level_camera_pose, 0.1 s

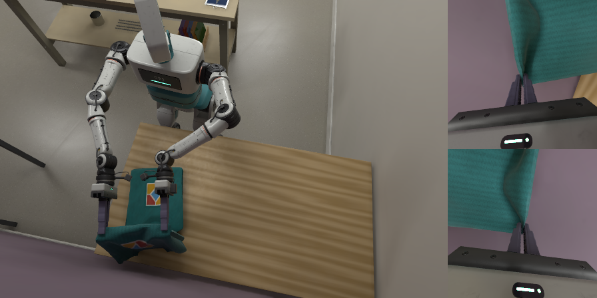R -446 1025 106, 6 14 -99, 0 -99 -14, 7. L -220 1026 119, 6 14 -99, -1 99 14, 7. Base. Camera 1384, 0 92 39, 100 0 0
R389756277506514401500401486007 L445756280506514401499599514007 B500500500

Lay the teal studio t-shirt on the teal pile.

R389759277505515401501401485008 L445759280505515401499599515005
